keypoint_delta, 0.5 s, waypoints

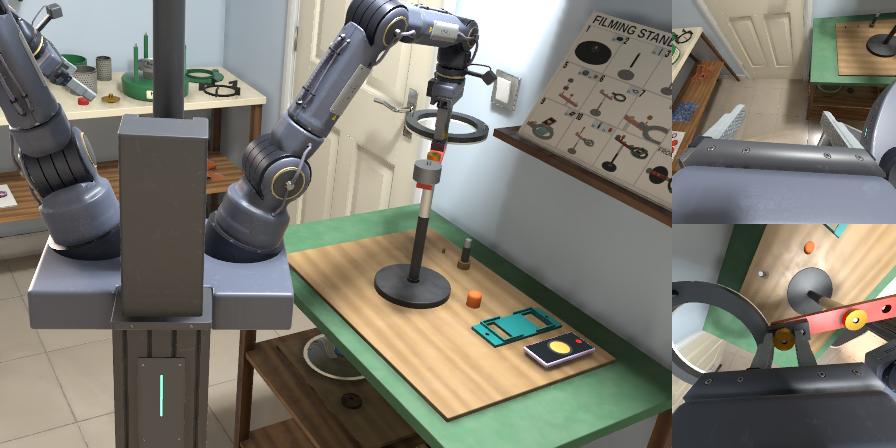R 298 569 1687, 0 100 0, -38 0 -93, 29. L -503 524 1653, 54 64 54, 57 20 -80, 110. Base. Camera 1717, 4 44 90, 99 -10 0

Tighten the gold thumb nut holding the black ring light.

R500500500491500470509500527 L500500500500500500500499500 B500500500
